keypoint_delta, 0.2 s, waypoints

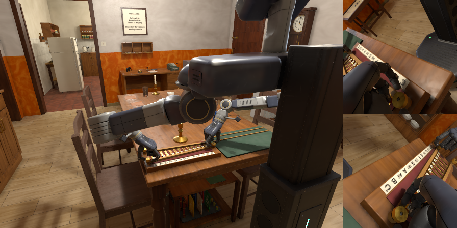R 226 569 961, 0 100 0, -81 0 -58, 21, tips 14 21 108, 17 70 109, 7 43 68, -10 41 60, -21 39 54. L -120 569 818, 0 100 0, -99 0 11, 20, tips 17 -22 108, 21 -70 108, 6 -44 68, -10 -41 60, -21 -39 54. Base. Camera 1375, -1 36 93, 100 1 0

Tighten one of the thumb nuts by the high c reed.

R500500500496500498503500503t502502499i500500499m500500505r500500505l500500503 L500500500504500500495500501t499499499i497499499m500501504r500500505l500500503 B500500500
